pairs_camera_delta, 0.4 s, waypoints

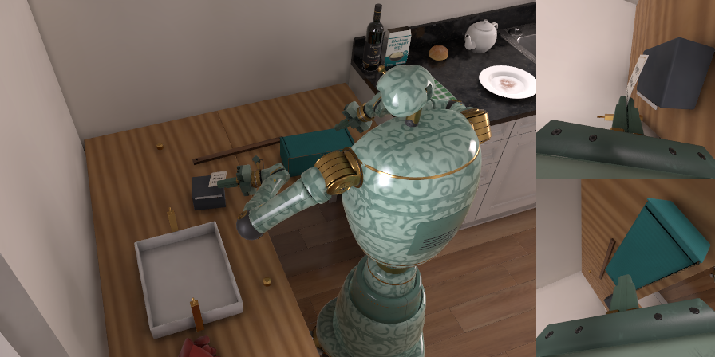R 270 -198 1972, -64 31 70, 67 67 32, 0. L -170 20 1852, -97 14 18, 22 71 67, 0. Base. Camera 1467, -2 -70 -72

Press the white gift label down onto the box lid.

R: position x=+0 y=+0 z=+0 | L: position x=+93 y=-68 z=+32 rotation rx=-5.3 ry=+14.1 rz=+22.0 grip=-1
